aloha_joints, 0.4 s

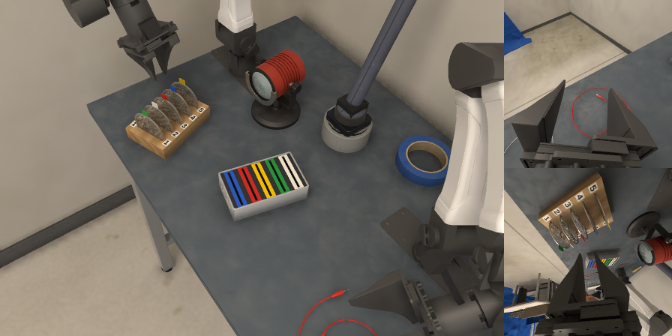R joints 5 -2 101 87 64 -90, 295 -246 964, -13 42 -90, -99 -9 10, 22. L joints -56 -30 159 27 27 93, 293 337 944, 84 -36 -41, -51 -79 -35, 75. Camera 539 419 1563, -35 -49 -80, -82 57 1
[-0.972, -0.520, 2.779, 0.478, 0.465, 1.621, 1.00, 0.086, -0.029, 1.759, 1.514, 1.123, -1.578, 0.29]

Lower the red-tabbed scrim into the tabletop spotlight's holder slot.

[-0.972, -0.520, 2.779, 0.478, 0.465, 1.621, 1.00, 0.143, -0.059, 1.779, 1.513, 1.212, -1.706, 0.29]
